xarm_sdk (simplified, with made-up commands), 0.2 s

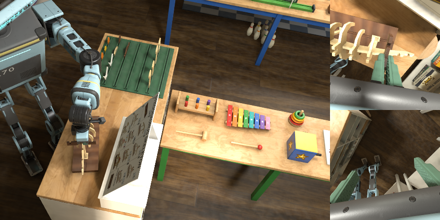R 434 -345 373, 0 0 -100, 0 -100 0, 110. L 622 79 234, 0 1 -100, 85 -53 -1, 5. Base. Camera 1369 -210 1567, -41 42 -81, 61 79 9
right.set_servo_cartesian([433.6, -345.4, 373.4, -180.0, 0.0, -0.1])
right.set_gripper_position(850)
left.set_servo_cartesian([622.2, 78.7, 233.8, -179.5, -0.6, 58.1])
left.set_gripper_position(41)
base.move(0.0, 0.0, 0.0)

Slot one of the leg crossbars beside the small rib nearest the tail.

right.set_servo_cartesian([433.5, -344.9, 373.6, -179.9, 0.0, -0.1])
left.set_servo_cartesian([624.8, 78.6, 210.9, -179.8, -1.0, 57.9])
left.set_gripper_position(2)
